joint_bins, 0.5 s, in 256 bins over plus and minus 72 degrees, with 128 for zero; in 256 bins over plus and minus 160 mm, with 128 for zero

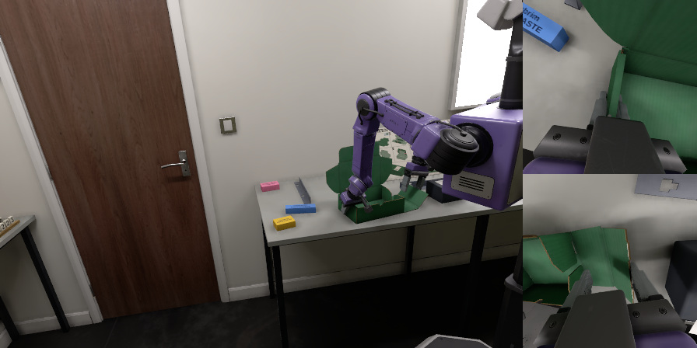R joints 95 52 59 114 -80 -58 92, 441 -160 65, 7 23 -97, -25 -94 -24, 69. L joints 116 -3 9 105 -2 23 -19, 537 153 25, 51 -13 -85, -24 -97 0, 14. Torso joints 822. Base. Camera -370 1048 695, 83 -44 -35, -50 -86 -10

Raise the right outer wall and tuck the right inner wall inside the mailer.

125 131 128 128 126 129 126 185 128 128 128 128 128 128 128 34 129 128 128 128
